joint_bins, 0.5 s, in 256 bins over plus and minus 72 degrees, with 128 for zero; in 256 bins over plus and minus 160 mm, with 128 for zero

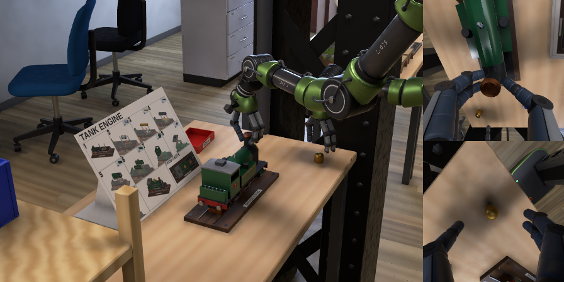R joints 7 -3 92 -18 -62 -145, 467 -294 919, -11 8 -99, -78 61 13, 104, tips 0 -61 145, 12 59 147, -12 59 147. L joints -27 28 64 -6 -61 -169, 614 -49 1007, -13 4 -99, 94 -30 -13, 32, tips 0 25 145, 12 -24 146, -12 -24 146. Torso joints 830. Base. Camera -81 1423 1756, 44 -79 -42, -88 -48 -2

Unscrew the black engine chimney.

128 128 128 128 128 128 210 128 128 128 128 128 128 128 128 128 128 128 128 126 127 130 42 128 123 128 128 133 128 128 133 128 128 128 128 128
